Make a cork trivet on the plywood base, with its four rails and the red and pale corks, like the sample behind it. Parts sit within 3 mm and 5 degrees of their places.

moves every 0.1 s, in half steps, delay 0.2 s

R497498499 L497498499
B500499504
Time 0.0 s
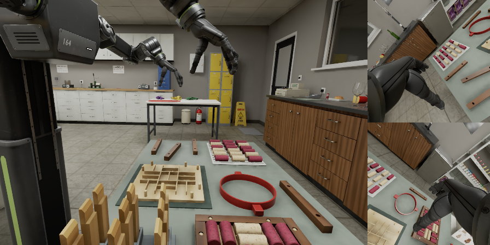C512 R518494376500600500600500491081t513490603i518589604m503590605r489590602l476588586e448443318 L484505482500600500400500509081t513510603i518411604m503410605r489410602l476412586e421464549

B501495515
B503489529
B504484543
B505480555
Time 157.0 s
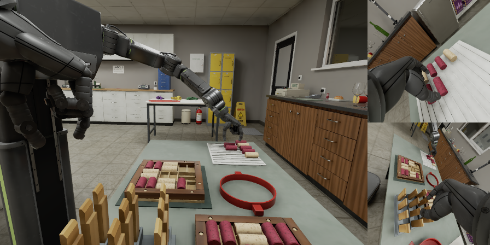C512 R465517304500600500564500576016t512520604i513560605m505536562r491534555l482532550e379464281 L555563453500600500400500503036t512494605i513427606m505463563r491467556l482468550e482480496

hold
L496514500
L496530500
L496540500
L497540502t500498500i500501500
L498530501t500496500i500503500
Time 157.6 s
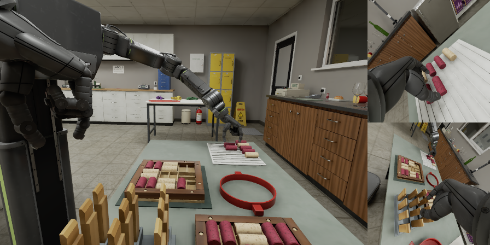C512 R465517304500600500564500576016t512520604i513560605m505536562r491534555l482532550e379464281 L555565453500600500400500503036t512494605i513427606m505463563r491467556l482468550e483482495

L498518501t500496500
Lt500496500i500503500
L498498501t500496500i500503500
L497480499t500501500i500504500
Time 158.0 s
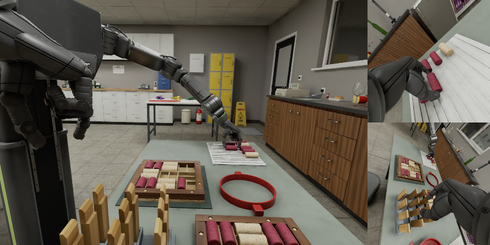C512 R465517304500600500564500576016t512520604i513560605m505536562r491534555l482532550e379464281 L555570453500600500400500503032t512491605i513430606m505463563r491467556l482468550e483485494

L496458498t500496500m500500499
L487434482500506500500t501490499i501509499m500500497r500500498l500499498
L477422463500514500500t501483498i501513498l501500498
L460432438500532500500t501485498i501513498m500500497r500500497l501500498e500464516
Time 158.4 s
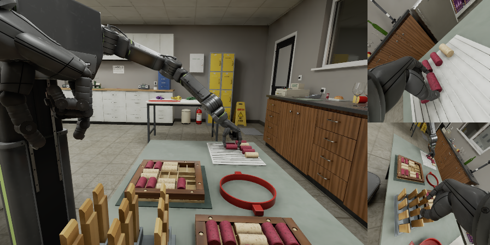C512 R465517304500600500564500576016t512520604i513560605m505536562r491534555l482532550e379464281 L555567452500600500400500503030t512490605i512432606m505463562r491467555l482467550e482482496

L448452417500550500500t501483498i501516498m500500497l501499498e502472508
L439474401500560500500r500500498l501500498e509482492
L435488390500564500500m500500497r500500498l500500498
L431496385500566500500t501484497r500500498l500500498
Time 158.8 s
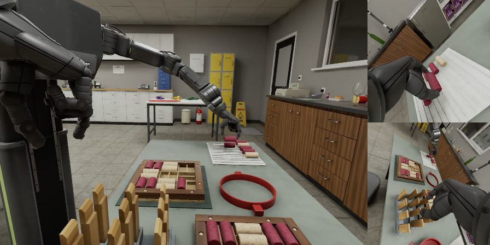C512 R465517304500600500564500576016t512520604i513560605m505536562r491534555l482532550e379464281 L548556440500600500403500526028t513488605i512432605m505463558r491466552l483467547e482477498

L429498382498566501500
L429498382498566501500m500500498r500499498l500499498
L430498384498564501500e531492446
L430498384498564501500
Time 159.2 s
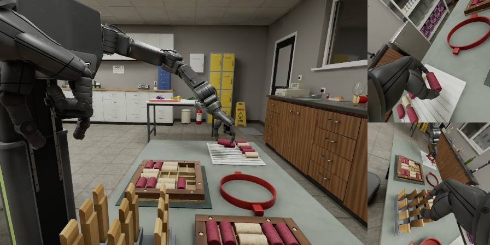C512 R465517304500600500564500576016t512520604i513560605m505536562r491534555l482532550e379464281 L537556421500600500419500559028t513488604i512432605m505463555r492466550l482466545e485477493

L430498384500564500500t500484498m500499498r500499498l500499499
L430498384500564500500
L430498384500564500500
L428498385498566501500e532474399
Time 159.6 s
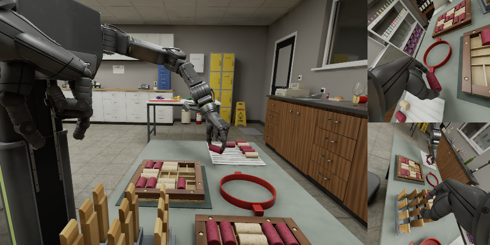C512 R465517304500600500564500576016t512520604i513560605m505536562r491534555l482532550e379464281 L527556404500600500442500582028t512488605i512432605m505462553r492465548l482465543e490475482

L429500386498566501500e527478393
L435502394500566500500e517494401
L440506403500564500500e505524412
L450516420498548501500e499536429
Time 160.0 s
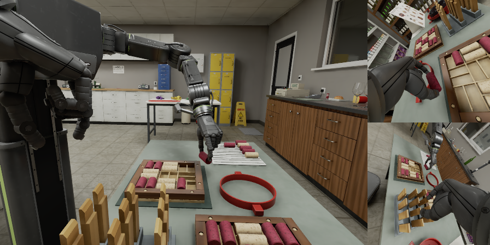C512 R465517304500600500564500576016t512520604i513560605m505536562r491534555l482532550e378464281 L515556385500600500476499597029t512488605i512432605m505462552r492465547l482465543e495472466

L459526440496530500500e495540446
L476528465497514499500
L487522485
hold
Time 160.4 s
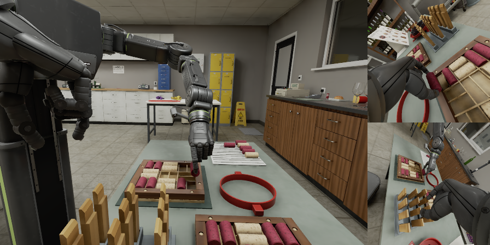C512 R465517304500600500564500576016t512520604i513560605m505536562r491534555l482532550e378464281 L507560371500600500502500600029t512488605i512432605m505462552r492465547l482465543e495478456

hold
hold
hold
hold
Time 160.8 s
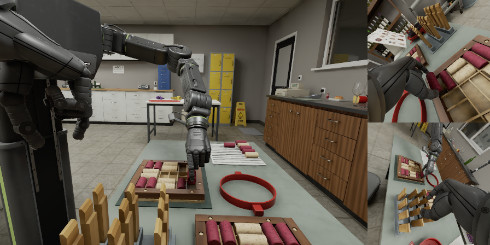C512 R465517304500600500564500576016t512520604i513560605m505536562r491534555l482532550e378464281 L507562370500600500503500600029t512488605i512432605m505462552r492465547l482465543e494479455

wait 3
L498512504
L498526505t501486498i502515498r500499499
L498532504i502514498
L499528503t500490499i501511499r500499500
L499516503t500496500i500504500r500500501
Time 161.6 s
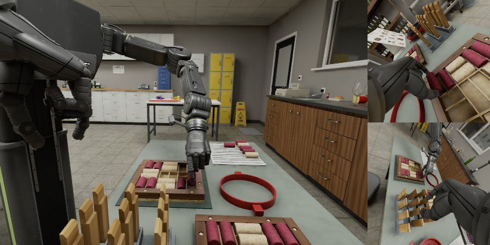C512 R465517304500600500564500576016t512520604i513560605m505536562r491534555l482532550e378464281 L507565371500600500503500600029t512488605i513432605m505462552r492464547l482465543e494482455

L499508503t500501500i499500500r500501500
Lt500501500i499499500r500501500
Lt500501500i500498500
Lt500502500i500498500
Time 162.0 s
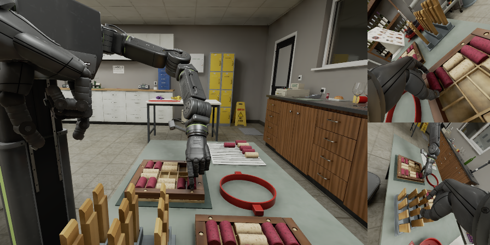C512 R465517304500600500564500576016t512520604i513560605m505536562r491534555l482532550e378464281 L507567371500600500503500600032t512490605i512430606m505462552r492465547l482465543e493483454

Lt500503500i500496500
Lt500504500i500498500m500501502r500500502l500500501
L498494504m500501505r500501503l500501503
L498476504t501501500m500502506l501503503
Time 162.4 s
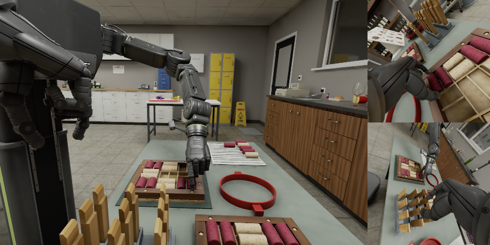C512 R465517304500600500564500576016t512520604i513560605m505536562r491534555l482532550e378464281 L507567371500600500503500600036t512494605i512427606m505463554r492465548l482465544e493483454

L503454510500496500500i501500500m500501506r500501505l500501503
L521440529500486500500m500500505l500500503
L543440552500470500500e511438544
L564456576500454500500r500500502l501500503e509438552
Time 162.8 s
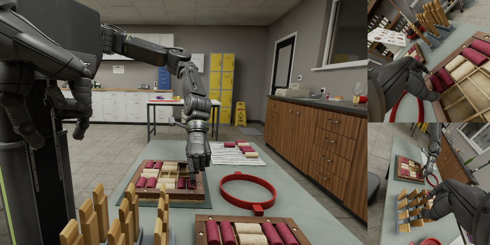C512 R465517304500600500564499576016t512520604i513560605m505536562r491534555l482532550e378464281 L508562372500600500500500600036t513494605i513427606m505464560r492466553l482467547e494479457

L578472594500440500500r500500502e502448561
L587486605501434502500e497470564
L593494611498430501500e488492573
L595498612500430500500e485508571
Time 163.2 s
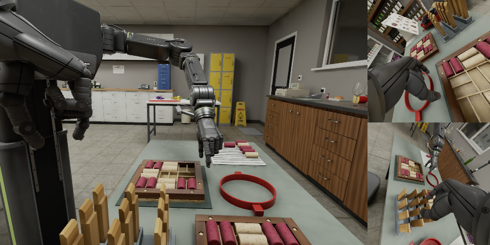C512 R465517304500600500564499576016t512520604i513560605m505536562r491534555l482532550e378464281 L520556385500600500471500596036t513494605i513427606m505463562r492466555l482467550e495470466

L596500613500430500500e481516568
L596500613500430500500e483518555
L596500613500430500500e483516547
L596498613502430499500e486514536
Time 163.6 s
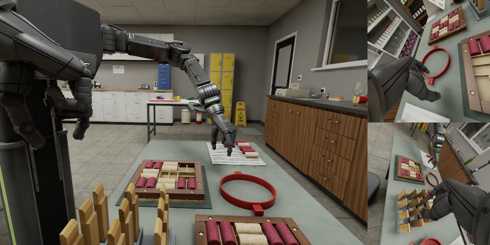C512 R465517304500600500564500576016t512520604i513560605m505536562r491534555l482532550e378464281 L538556406499600500433500574036t513494605i513427606m505463562r492466556l482467550e493472478

L595498612502430499500e489514522
L595500612502430499500e494514510
L593500613500430500500e498514501
L591504607500428500500e500516488
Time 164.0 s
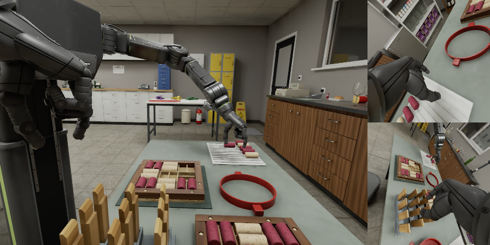C512 R465517304500600500564500576016t512520604i513560605m505536562r491534555l482532550e378464281 L552556421499600500412499547036t513494605i513427606m505463562r492466556l482467550e491474483

L584508600499430498500e505518476
L570522582501444497500e505528468
L552534563502462499500e505532460
L531534538
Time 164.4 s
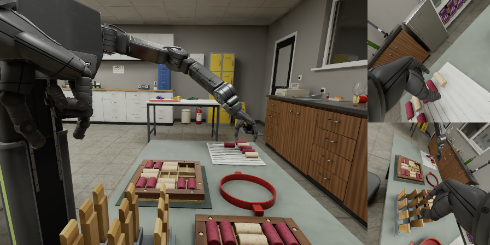C512 R465517304500600500564500576016t512520604i513560605m505536562r491534555l482532550e378464281 L567557438499600499400499510036t513494605i513427606m505463562r492466556l482467550e491477481

L514528517
L504516507
hold
hold
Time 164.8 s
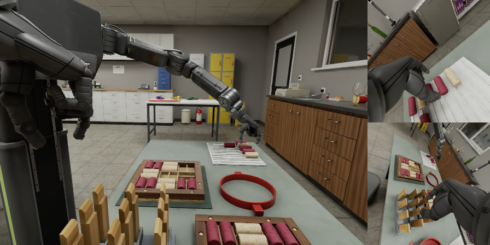C512 R465517304500600500564500576016t512520604i513560605m505536562r491534555l482532550e378464281 L571562443499600500400499502036t513494605i513427606m505463562r492466556l482467550e491481477

L497500499
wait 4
L497498499
hold
hold
hold
L496514500
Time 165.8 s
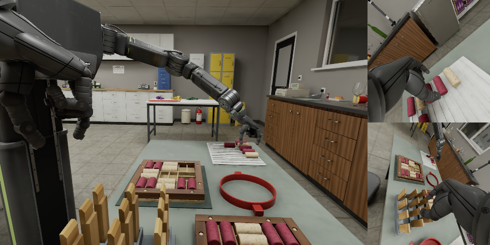C512 R465517304500600500564500576016t512520604i513560605m505536562r491534555l482532550e378464281 L571563443500600500400500502036t513494605i513427606m505463562r492466556l482467550e491481476

L496528500
L497540499
L497540499t500499500i500502500
L497530499t500496500i500504500
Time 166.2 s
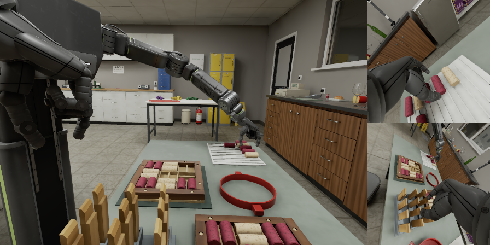C512 R465517304500600500564500576016t512520604i513560605m505536562r491534555l482532550e378464281 L571566443499600500400499502036t513494605i513427606m505463562r492466556l482467550e491483474

hold
L497506502t500497500i500504500
L497498502t500497500i500504500
L497478502t500501500i500499500
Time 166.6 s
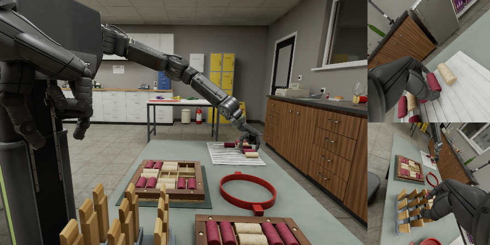C512 R465517304500600500564500576016t512520604i513560605m505536562r491534555l482532550e378464281 L571570442499600500400499502031t513491605i513431606m505463562r492466556l482467550e491486472

L495454498t500495500i500505500r500500499l500500499
L478432489499508498500t501489499i501511499m500500498r500500498l500500498
L458420475499520498500t501485498i501515498m500500497r500500497
L434432461500538500500l500500498e491444565
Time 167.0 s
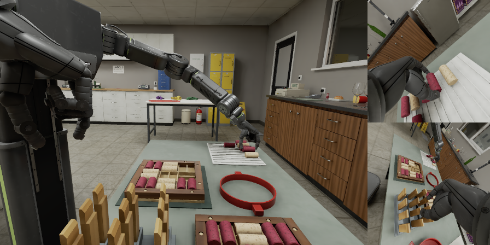C512 R465517304500600500564500576016t512520604i513560605m505536562r491534555l482532550e378464281 L570565442500600500400500503030t513490605i513432606m505463561r492466555l482467549e491482476

L417454450500554500500t500484497i501516497m500500497r500500498l500500498e489454557
L400476441500566500500r500500498
L392490435500572500500m500500497r500500498l501500498
L385496431498576501500t501483498r500500498
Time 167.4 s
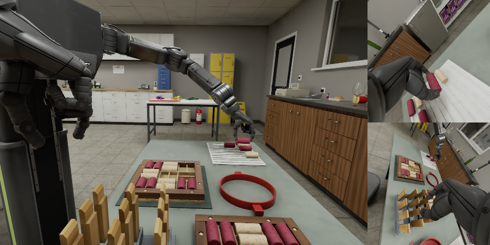C512 R465517304500600500564500576016t512520604i513560605m505536562r491534555l482532550e378464281 L559556434501600500404501528029t512490604i512433605m505463558r492467552l482467547e489475487

L383498428499576503500
L382498429499576503500m500500498r500500498l500500498
L381500427499576503500e506474494
L382500429498574501500e512472481
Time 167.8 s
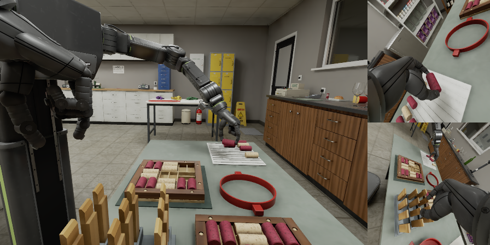C512 R465517304500600500564500576016t512520604i513560605m505536562r491534555l482532550e379464281 L540556423500600500424500565028t512489604i512433605m505463555r492467550l483467545e487472491

L382500429498574501500m500499498r499499499l500499499e514480476
L382500429500574500500e513492474
L384500430500576500500e512504473
L392504435498576501500e514508467
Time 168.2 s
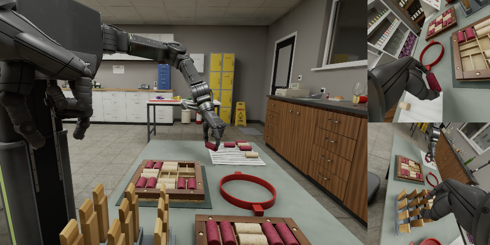C512 R465517304500600500564500576016t512520604i513560605m505536562r491534555l482532550e379464281 L522556411501600500456500590029t512489604i512433605m505462553r492466548l482466543e489469489

L402508441498572501500r500499499l500499499e513516463
L417518450498556501500e514516460
L433526460498536501500
L456528474
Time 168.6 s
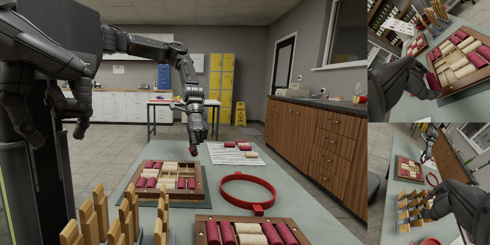C512 R465517304500600500564500576016t512520604i513560605m505536562r491534555l482532550e379464281 L506557402501600500494500600029t512489604i512433605m505462553r491465547l482465543e491470483

L477524488
L489514497500502500500
L496506500500502500500
hold
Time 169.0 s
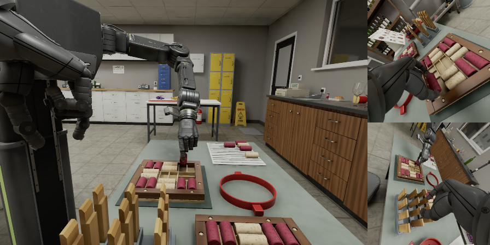C512 R465517304500600500564500576016t512520604i513560605m505536562r491534555l482532550e379464281 L501561398500600500502500600029t512489604i512433605m505462553r492465547l482465542e492473480

hold
hold
hold
L497514502t501485498i502515498r500499500
L497526502500498500500
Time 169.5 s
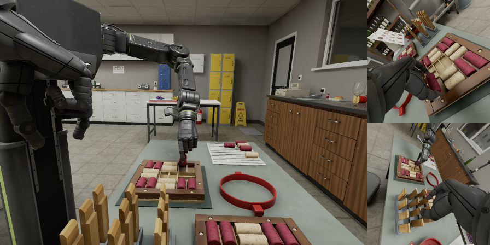C512 R465517304500600500564500576016t512520604i513560605m505536562r491534555l482532550e379464281 L501562398500600500503500600029t512489604i512433605m505462553r492465547l482465542e492473480

L496532500t501486498i502514498
L498528501t501489499i501510499
L497518502t500496500i500504500
Lt500501500i499500500
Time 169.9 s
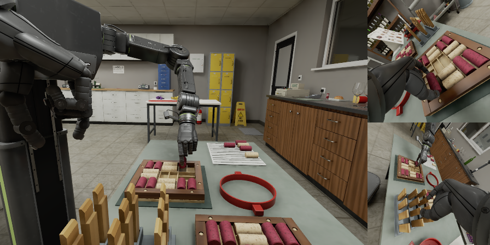C512 R465517304500600500564500576016t512520604i513560605m505536562r491534555l482532550e379464281 L500566398500600500502500600029t512490604i513433605m505462553r492464547l482465542e492476478

Lt500501500i500499500
Lt500502500i500498500
Lt500502500i500498500
Lt500504500i500496500
